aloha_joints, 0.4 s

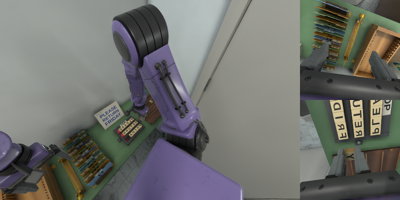R joints 151 -1 -23 134 36 -25 54, 346 -360 64, 0 -1 -100, 100 -9 0, 23. L joints 152 12 41 110 -13 -69 71, 420 59 212, 0 0 -100, 0 100 0, 94. Torso joints 705. Base. Head -58 46. Camera 93 -68 632, 37 -59 -72, -85 -53 0
[2.650, 0.205, 0.721, 1.925, -0.221, -1.202, 1.246, 1.00, 2.643, -0.011, -0.394, 2.335, 0.621, -0.442, 0.946, 0.24, 0.705, 0.000, 0.000, 0.000, -1.011, 0.802]

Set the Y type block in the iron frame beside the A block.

[2.650, 0.206, 0.720, 1.926, -0.222, -1.201, 1.245, 1.00, 2.688, -0.222, -0.062, 2.393, 0.772, -0.427, 1.206, 0.14, 0.705, 0.000, 0.000, 0.000, -1.010, 0.802]
